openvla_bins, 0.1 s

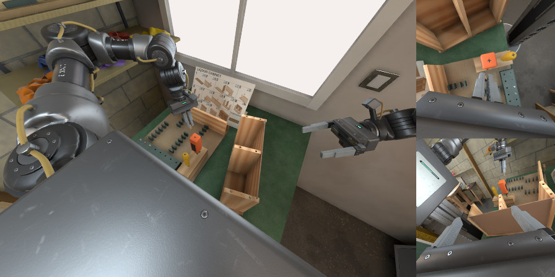R 339 7 440, -94 21 27, 8 -63 77, 110. L -82 -66 617, 21 77 60, -84 45 -29, 6. Base. Head 34 55. Camera 762, 0 -57 -82

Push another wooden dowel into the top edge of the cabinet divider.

128 128 128 128 128 128 254 145 130 119 129 129 130 0 128 128 128 128 128
